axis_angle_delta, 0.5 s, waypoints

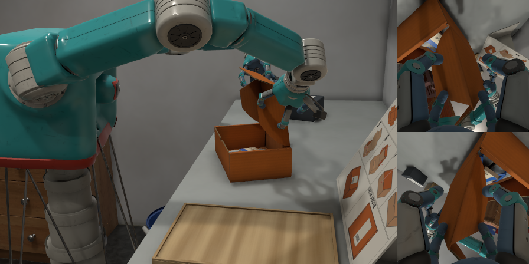R 582 -87 183, -8 76 -64, -98 5 19, 79, tips 0 -46 123, 46 0 123, 0 46 123, -47 0 124. L 571 139 188, 4 -77 -64, 96 21 -20, 79, tips 0 47 123, 46 0 123, 0 -46 123, -46 0 123. Base. Camera 354 -1105 447, 2 96 -30, 100 -3 -4

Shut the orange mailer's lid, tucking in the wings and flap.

right position: -4.2 -0.3 -3.5; rotation: 0.01 -1.00 0.08 13.6; gripper: 8.1; thumb: 0.0 0.0 0.0; index: 0.0 0.0 0.0; middle: 0.0 0.1 0.0; ring: 0.0 0.0 -0.1
left position: -4.5 -0.7 -3.5; rotation: 0.15 -0.98 -0.10 14.0; gripper: 8.0; thumb: 0.0 0.0 0.0; index: 0.0 0.0 0.0; middle: 0.0 -0.2 0.0; ring: -0.1 0.0 -0.1
base: 0.0 0.0 0.0
